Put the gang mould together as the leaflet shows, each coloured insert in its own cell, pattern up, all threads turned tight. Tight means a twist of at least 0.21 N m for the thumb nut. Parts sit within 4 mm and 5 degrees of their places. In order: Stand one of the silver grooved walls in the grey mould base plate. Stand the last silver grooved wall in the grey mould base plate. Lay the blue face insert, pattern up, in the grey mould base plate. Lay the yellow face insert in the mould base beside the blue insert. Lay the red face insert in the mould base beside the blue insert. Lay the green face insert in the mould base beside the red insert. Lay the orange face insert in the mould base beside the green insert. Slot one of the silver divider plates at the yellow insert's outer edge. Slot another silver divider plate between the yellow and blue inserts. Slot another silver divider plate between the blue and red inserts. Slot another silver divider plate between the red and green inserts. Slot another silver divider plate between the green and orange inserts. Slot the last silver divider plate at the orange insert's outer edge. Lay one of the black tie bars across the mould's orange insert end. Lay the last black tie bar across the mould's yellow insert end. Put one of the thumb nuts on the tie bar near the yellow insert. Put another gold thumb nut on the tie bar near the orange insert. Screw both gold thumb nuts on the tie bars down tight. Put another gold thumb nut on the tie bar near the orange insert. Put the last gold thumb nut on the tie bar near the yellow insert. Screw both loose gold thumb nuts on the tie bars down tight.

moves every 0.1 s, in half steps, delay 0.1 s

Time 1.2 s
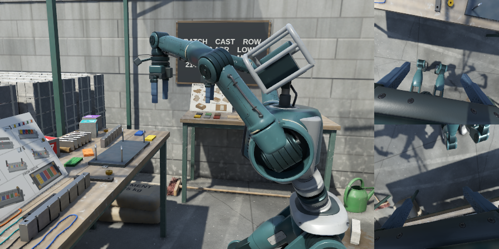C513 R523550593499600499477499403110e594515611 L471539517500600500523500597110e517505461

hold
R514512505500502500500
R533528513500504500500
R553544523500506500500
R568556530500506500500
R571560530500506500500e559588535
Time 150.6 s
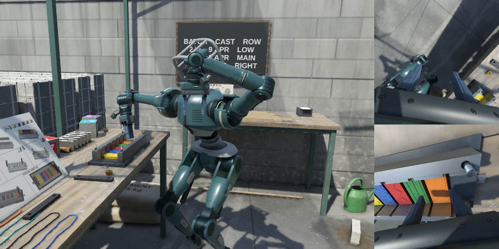C513 R418607635520595477514520597053e403561723 L504555534500600500402500482064e573527540

R480430497503500502500
R449436491507502508500
R423452486507502511500
R407474483509502515500e486472466
R401490484511502516500
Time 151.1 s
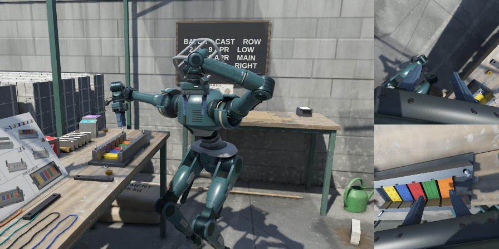C513 R405591633514597481514517597053e400556717 L504555534500600500402500482064e573527540

R398498482509502517500
R398506482511502516500
R398506482511502516500
R397506483509502517500
R397506483509502517500
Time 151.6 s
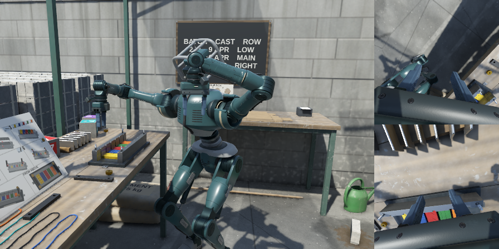C513 R377591628500600490514510599053e396550706 L504555534500600500402500482064e573527540

R395506482509502517500
R396506480509502517500
R398508482511502516500
R398510482511502516500e496488434
R411516484509502515500
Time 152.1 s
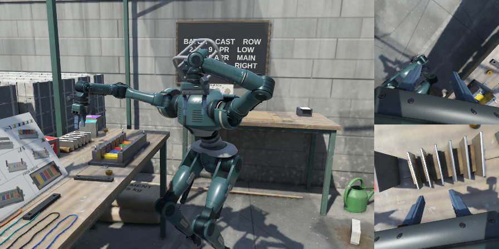C513 R349592623485599500515502599053e393548690 L504555534500600500402500482064e573527540

R437522489506500512500
R462524493504500508500
R483516499
hold
hold
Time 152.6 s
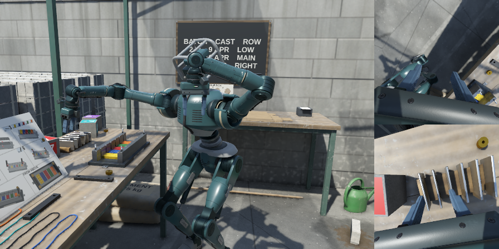C513 R337596621478598504515499599053e392548679 L504555534500600500402500482064e573527540

hold
R496516499499500502467
R493532499
R492536501498500499500
R494532501
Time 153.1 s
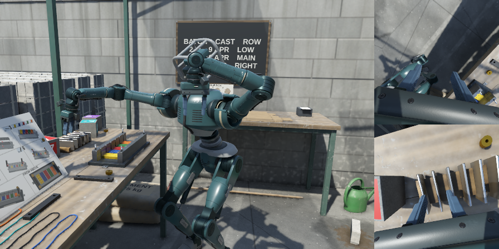C513 R336601621478597504515500599038e392549680 L504555534500600500402500482064e573527540

R497528500
R500526500
R500522500
R500520500
R500516500
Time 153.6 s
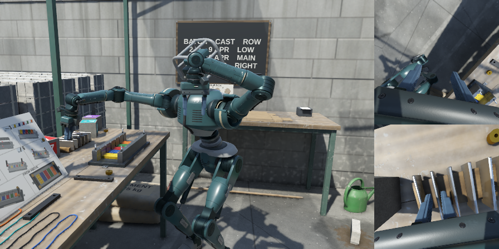C513 R336608621478598503515500599020e392552680 L504555534500600500402500482064e573527540

R500516500
R500518500
R500516500
R500510500
R500502500
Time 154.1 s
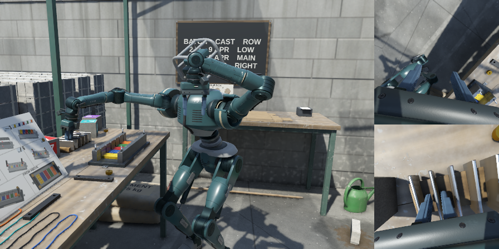C513 R336612621478598503515500599020e391554680 L504555534500600500402500482064e573527540

hold
hold
R500500500500500500480
hold
hold
hold
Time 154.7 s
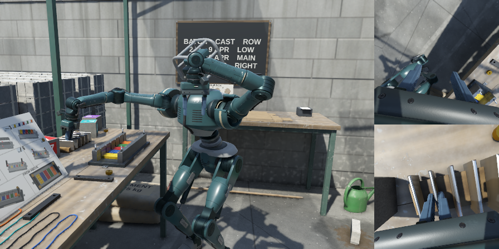C513 R336612621478598503515500599006e391554680 L504555534500600500402500482064e573527540

hold
hold
R500486500
R500462500
R501438498
R501426498
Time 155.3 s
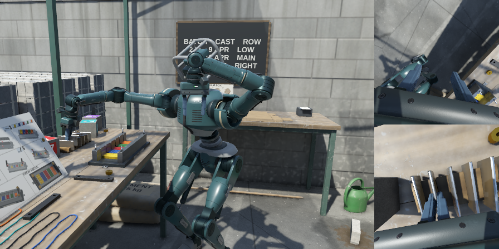C513 R336607621478598503515500599006e391553680 L503555534500600500402500482064e573527540

R511422493
R528422481
R550432465
R568456454e507470488
R580478446
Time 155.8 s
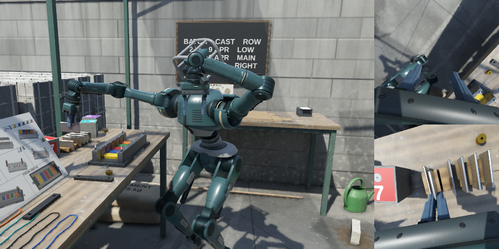C513 R346587614478598503515500599006e393544678 L504555534500600500402500482064e573527540

R585492442
R585498442
R584502444500500500500
R585502442
R584502441
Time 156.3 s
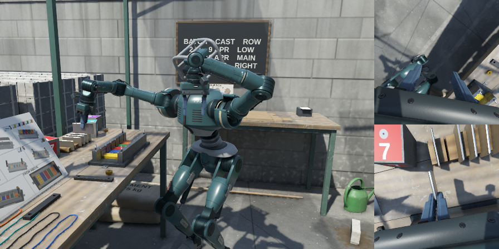C513 R367587600478598503516500599006e394542672 L504555534500600500402500482064e574527540

R584502441
R585502442e516486449
R585502442e520486445
R585502442e524488440
R583506443
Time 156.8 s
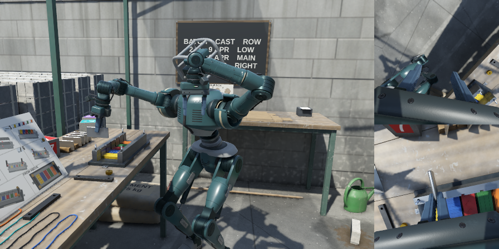C513 R393588582478598503516500599006e400538655 L504555534500600500402500482064e573527540

R581510444
R568522454
R545532469
R521528486
R508514496
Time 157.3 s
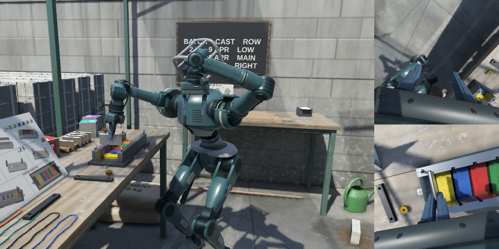C513 R408594572479598503516500599006e404540644 L504555534500600500402500482064e573527540

hold
hold
R497498500
R494502501
R492504501500498500500
R494506501
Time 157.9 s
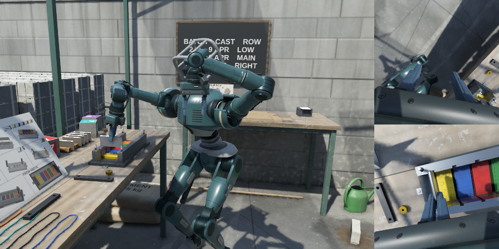C513 R408595572479598503516500599006e404541644 L504555534500600500402500482064e573527540

R497508500
R499508502
R499508502
R500510500
R500510500
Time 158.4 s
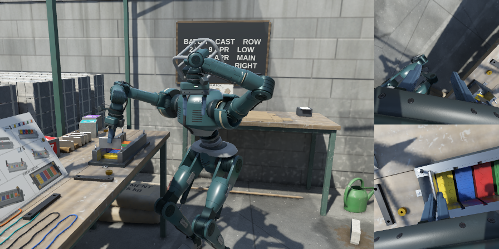C513 R407598572479598503515500599006e404542644 L504555534500600500402500482064e573527540

R500510500
R500496500
hold
R500492500
hold
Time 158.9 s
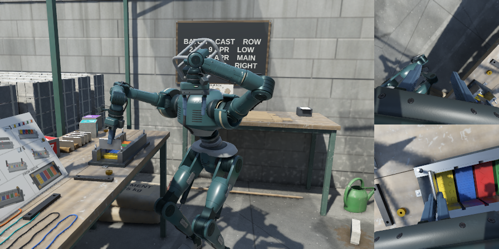C513 R407598572479598503515500599006e404542644 L504555534500600500402500482064e573527540

hold
hold
R500500500
R500502500
hold
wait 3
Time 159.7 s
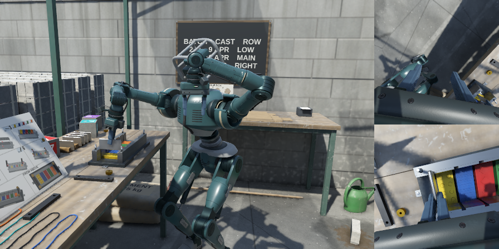C513 R407599572479598503515500599006e404542644 L504555534500600500402500482064e573527540

R500500500
R500504500
R500508500
R500510500
R500510500
R500510500
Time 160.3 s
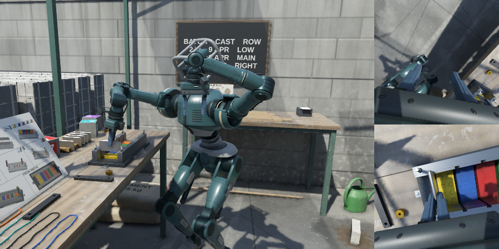C513 R407601572479598503515500599006e403543644 L504555534500600500402500482064e573527540

R500510500
R500510500
R500510500
R500508500
R500508500
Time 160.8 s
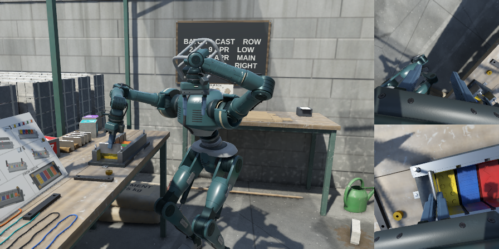C513 R407604572479598503515500599006e403545644 L504555534500600500402500482064e573527540

R500508500
R500510500
R500510500
R500510500
R500510500
